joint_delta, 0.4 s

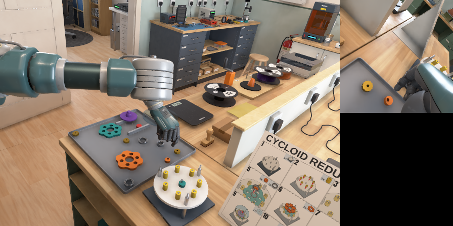R joints 93 42 -119 97 -117 91 -39, 540 -271 82, 0 -1 -100, 16 -99 1, 28, tips 15 17 124, 15 77 126, 6 43 74, -10 40 66, -21 39 59. Torso joints 772. Base. Camera -46 -775 659, 65 56 -51, 70 -70 12

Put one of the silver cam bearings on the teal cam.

R458419493444439418422499t500500500m501500500r500500500l501500499
